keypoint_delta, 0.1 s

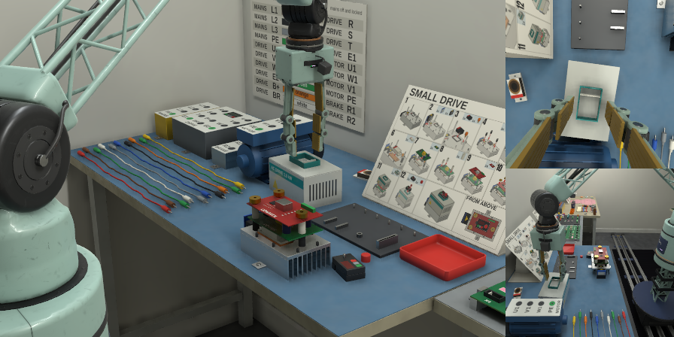R 112 594 1815, -1 100 0, -88 -1 -47, 62. Base. Camera 734, -1 34 94, 100 3 0

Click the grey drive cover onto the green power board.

R500509501
